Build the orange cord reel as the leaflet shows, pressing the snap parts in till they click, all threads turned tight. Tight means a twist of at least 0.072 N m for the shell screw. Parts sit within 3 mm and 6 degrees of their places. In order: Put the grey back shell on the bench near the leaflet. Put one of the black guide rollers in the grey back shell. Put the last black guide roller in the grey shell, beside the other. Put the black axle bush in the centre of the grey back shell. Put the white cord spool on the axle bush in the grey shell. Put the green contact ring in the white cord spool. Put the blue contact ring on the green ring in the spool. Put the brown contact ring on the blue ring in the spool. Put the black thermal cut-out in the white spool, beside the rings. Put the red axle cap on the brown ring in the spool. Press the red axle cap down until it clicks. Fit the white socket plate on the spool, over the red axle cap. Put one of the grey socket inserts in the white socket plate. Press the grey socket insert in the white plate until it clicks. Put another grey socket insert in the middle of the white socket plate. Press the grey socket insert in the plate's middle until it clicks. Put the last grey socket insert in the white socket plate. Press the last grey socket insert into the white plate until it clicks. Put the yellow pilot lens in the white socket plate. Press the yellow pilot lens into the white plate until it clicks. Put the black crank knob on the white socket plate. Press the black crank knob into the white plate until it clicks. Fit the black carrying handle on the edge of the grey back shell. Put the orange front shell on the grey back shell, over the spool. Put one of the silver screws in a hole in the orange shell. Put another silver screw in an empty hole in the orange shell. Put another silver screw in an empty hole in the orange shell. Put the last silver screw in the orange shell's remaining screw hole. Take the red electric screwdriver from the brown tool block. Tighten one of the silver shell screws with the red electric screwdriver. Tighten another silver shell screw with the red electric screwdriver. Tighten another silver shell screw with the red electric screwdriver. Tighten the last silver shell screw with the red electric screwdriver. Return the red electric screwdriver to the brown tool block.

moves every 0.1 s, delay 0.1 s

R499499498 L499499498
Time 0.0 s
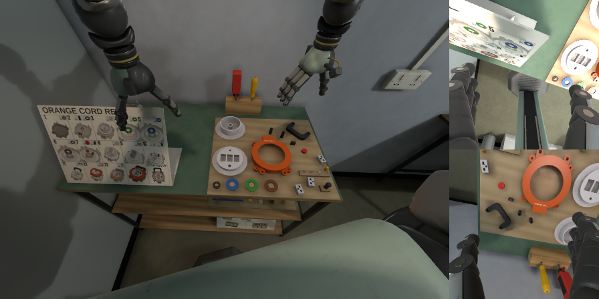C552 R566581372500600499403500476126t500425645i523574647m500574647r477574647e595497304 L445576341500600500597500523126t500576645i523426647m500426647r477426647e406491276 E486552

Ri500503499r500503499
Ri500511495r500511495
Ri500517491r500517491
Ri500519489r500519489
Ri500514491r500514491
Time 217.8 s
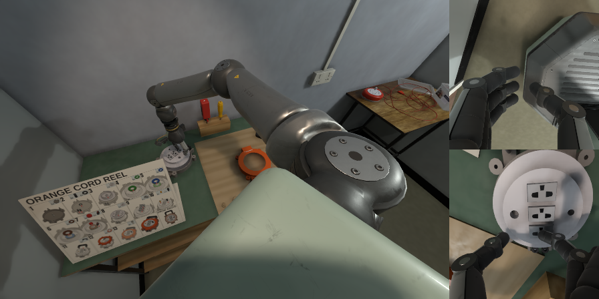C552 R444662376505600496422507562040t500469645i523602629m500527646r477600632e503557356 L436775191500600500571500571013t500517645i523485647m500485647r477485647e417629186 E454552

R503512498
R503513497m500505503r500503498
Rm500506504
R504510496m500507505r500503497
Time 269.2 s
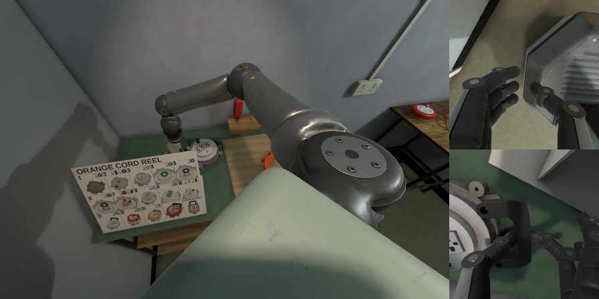C552 R445665364496600497425495434014t500483645i523578645m500514646r477582644e514561360 L436775191500600500571500571013t500517645i523485647m500485647r477485647e417629186 E454552

hold
hold
R501500499500501499500
R501502499
R501504499
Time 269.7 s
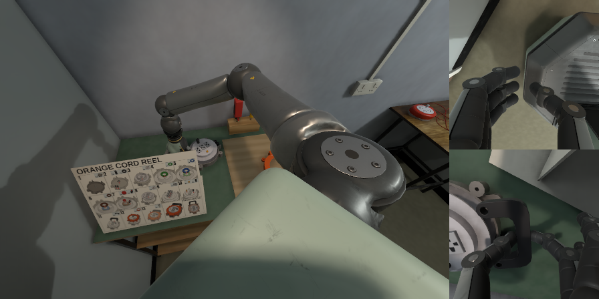C552 R445666364497600496425495434014t500483645i523578645m500514646r477582644e514561359 L436775191500600500571500571013t500517645i523485647m500485647r477485647e417629186 E454552

R501505499t500515494i500499501m500479491r500499500
R501504499e495500499
R501503499
R501503499r500497501
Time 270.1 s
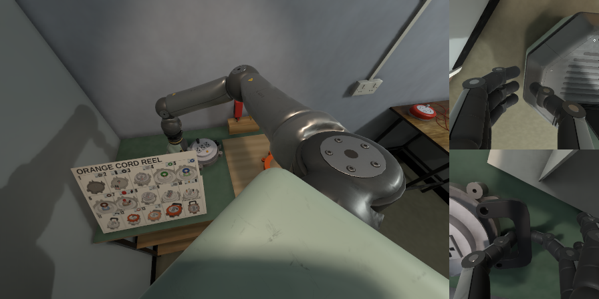C552 R445668364497600496425496434014t500483644i523578645m500515646r477581644e513562359 L436775191500600500571500571013t500517645i523485647m500485647r477485647e417629186 E454552

R501505499
R501504499
R501504499
R501504499
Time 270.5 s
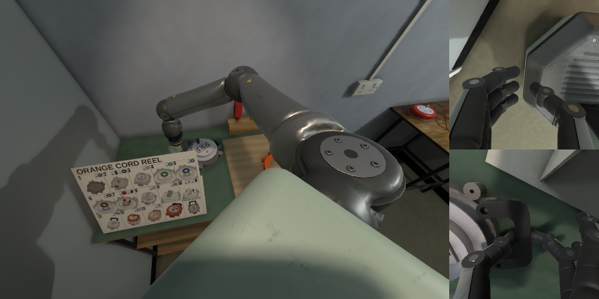C552 R445670364497600496425496434014t500483644i523578646m500515646r477578645e513563359 L436775191500600500571500571013t500517645i523485647m500485647r477485647e417629186 E454552

R501503499
R501503499
R501504499
R501504499
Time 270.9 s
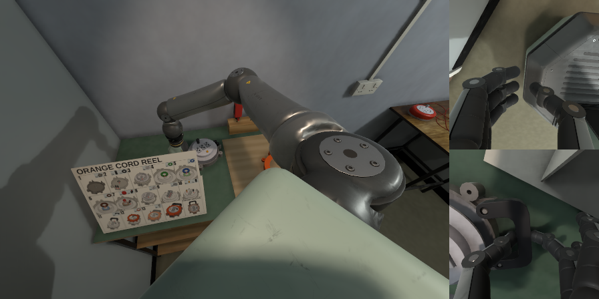C552 R445672364497600496425496434014t500483644i523578646m500515646r477578645e512564358 L436775191500600500571500571013t500517645i523485647m500485647r477485647e417629186 E454552

R501504499
R501504499
hold
hold
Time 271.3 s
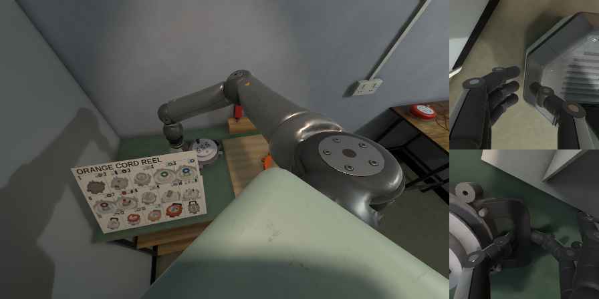C552 R445674364497600496425496434014t500483644i523578646m500515646r477578645e512565358 L436775191500600500571500571013t500517645i523485647m500485647r477485647e417629186 E454552

hold
Rt500507497m500489496
Rt500501500m500499500
Rt500499500m500501500
hold
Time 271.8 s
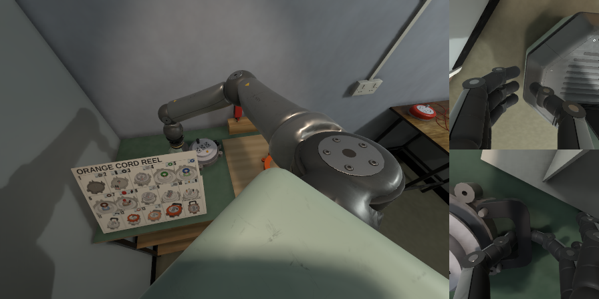C552 R445675364497600496425496434016t500482645i523578646m500516647r477578645e512566358 L436775191500600500571500571013t500517645i523485647m500485647r477485647e417629186 E454552

Rt500499500m500500499
Rt500499500m500501500
Rt500496500m500504500
Rt500495500m500504500
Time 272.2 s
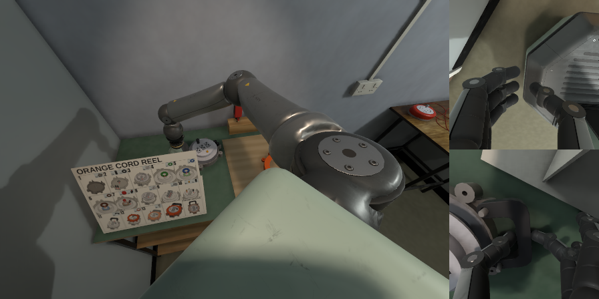C552 R445674364497600496425496434019t500481645i523578646m500518647r477578645e512565358 L436775191500600500571500571013t500517645i523485647m500485647r477485647e417629186 E454552

Rt500497500i500503499r500503499
Ri500514492r500513493
Ri500514492r500517491
Ri500514492r500518488
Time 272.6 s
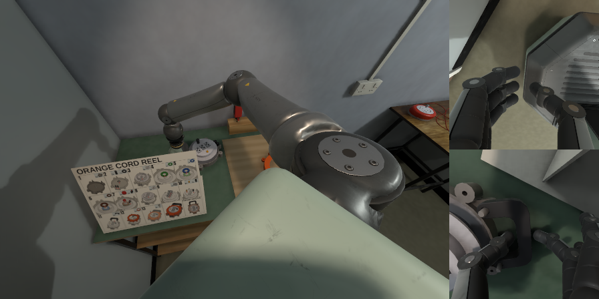C552 R445674364497600496425496434026t500477645i523584642m500521647r477585642e512565358 L436775191500600500571500571013t500517645i523485647m500485647r477485647e417629186 E454552

Ri500513491r500513491
Ri500511492r500508493
Rr500505496
Ri500504496
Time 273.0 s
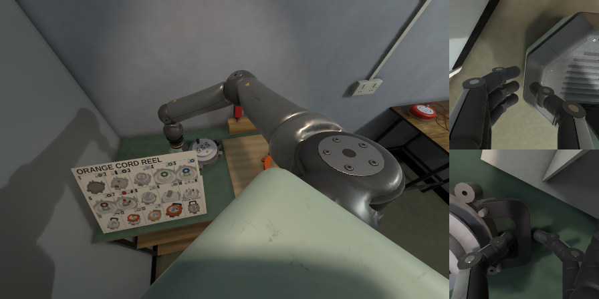C552 R445674364497600496425496434026t500477645i523600632m500521647r477600631e512565358 L436775191500600500571500571013t500517645i523485647m500485647r477485647e417629186 E454552

R501498500
R501495500i500503497
R500491499i500502498
R500489499
R501491499
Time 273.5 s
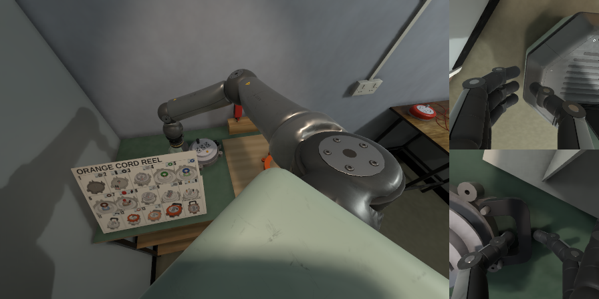C552 R445673364497600497425496434026t500477645i523599632m500521647r477602630e512564358 L436775191500600500571500571013t500517645i523485647m500485647r477485647e417629186 E454552

R501496499500500499500r500500499
Ri500503498
Rr500501499
Ri500504496r500504496
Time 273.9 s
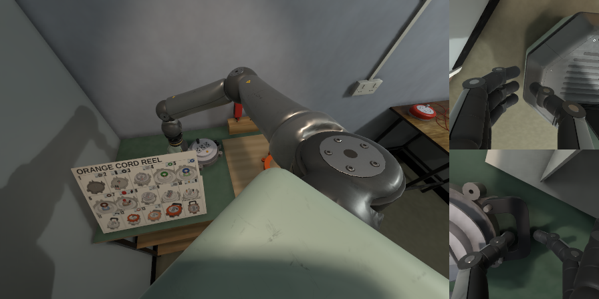C552 R445671364498600496425496434026t500477645i523598633m500521647r477600631e512563359 L436775191500600500571500571013t500517645i523485647m500485647r477485647e417629186 E454552

R503494499t500497500m500503500r500504496
R505485499t500493500m500507500
R512478501500501500500t500490500m500510500r500504497
R522477502500503500500t500488500m500511500
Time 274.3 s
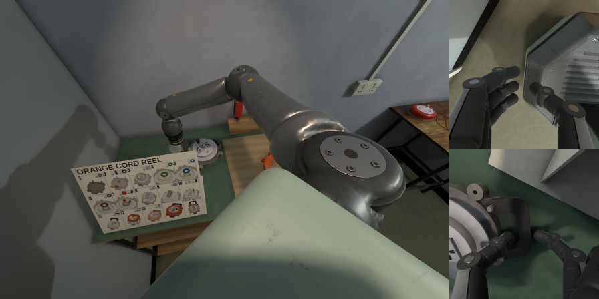C552 R446668364498600497425496434030t500475645i523602630m500523647r477600632e514562359 L436775191500600500571500571013t500517645i523485647m500485647r477485647e417629186 E454552

R533481504501505500500t500488500m500512500r500503497
R544487506501506499500t500487500m500512500r500501499e538490507
R549494507500506498500e541491504
R550499507500506499500
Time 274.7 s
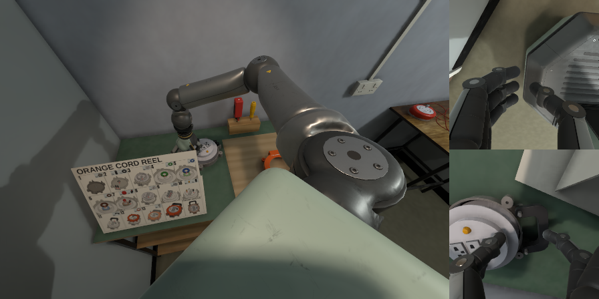C552 R460660366498600498420498440056t500463645i523602629m500537647r477603629e528557363 L436775191500600500571500571013t500517645i523485647m500485647r477485647e417629186 E454552

R550502507501506499500
R550503507501506498500
R550503506501507498500
R549504506501507499500
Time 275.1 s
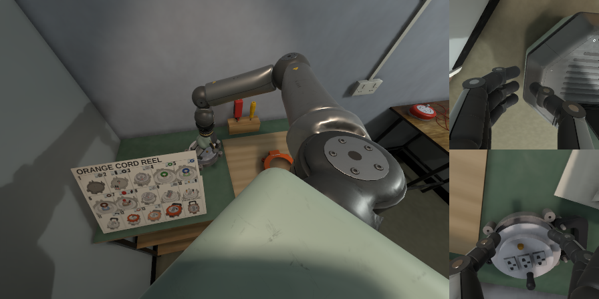C552 R482660369500600499415500447067t500457645i523602629m500541647r477603629e548556362 L436775191500600500571500571013t500517645i523485647m500485647r477485647e417629186 E454552

R550504507500506499500
R550503507500506498500
R551503507501506498500
R550503507501506498500
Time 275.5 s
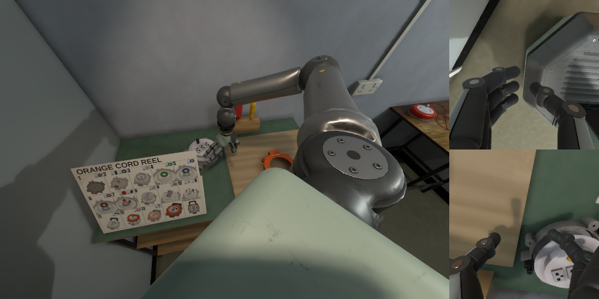C552 R504662373502600500410502456067t500457645i523602629m500541647r477603629e566556358 L436775191500600500571500571013t500517645i523485647m500485647r477485647e417629186 E454552

R549503506501506498500
R550503506501507499500
R550502507501507499500
R550502507501506498500
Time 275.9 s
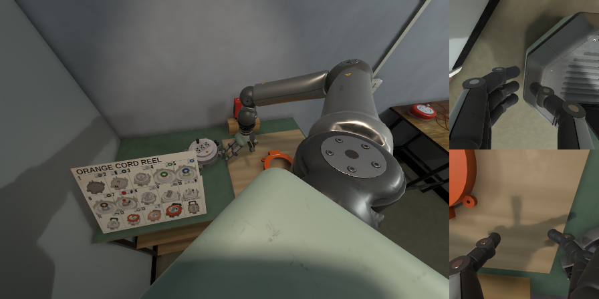C552 R526664376504600501406504465067t500457645i523602629m500542647r477603629e582555350 L436775191500600500571500571013t500517645i523485647m500485647r477485647e417629186 E454552

R549503506501506498500
R547503506500506499500
R542504505500505499500
R537505505501505498500
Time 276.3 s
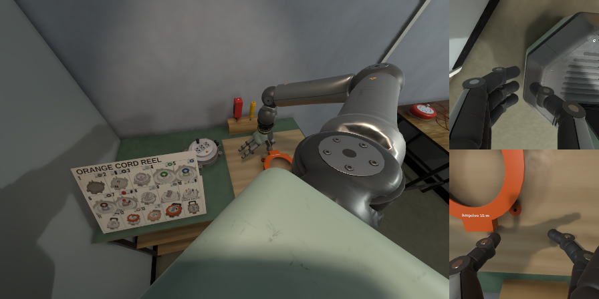C552 R547666380506600501404506474067t500456645i523602629m500542647r477603629e593554342 L435775191500600500571500571013t500517645i523485647m500485647r477485647e416629186 E454552

R527506503501504499500
R517508502
R509507501500501499500
R504503499500501499500
